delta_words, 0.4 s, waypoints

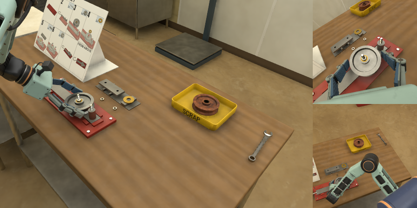R -234 578 694, 71 68 21, 28 1 -96, 113. Base. Camera 619, 4 63 77, 100 -6 0

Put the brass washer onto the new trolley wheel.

R up 10 open 2
